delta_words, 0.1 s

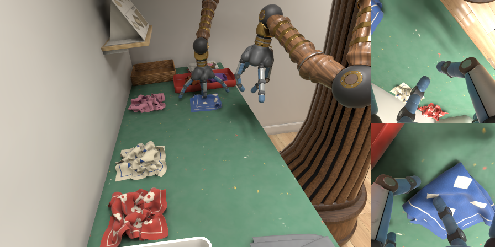R 43 621 1295, 0 100 -1, 8 -1 -100, 39, tips 0 -46 183, 136 0 163, 0 12 179, -137 0 163. L 218 445 956, -26 97 -2, 96 26 8, 26, tips 0 23 179, 146 0 157, 0 -23 179, -146 0 157. Base. Camera 644, -5 52 85, 99 10 0

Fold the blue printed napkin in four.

R right 1 down 3 near 3 tipnear 1 open 14t500485498i499500500m500500500r500500500 L right 0 close 1t500500501i500500500m500499500 B500500501
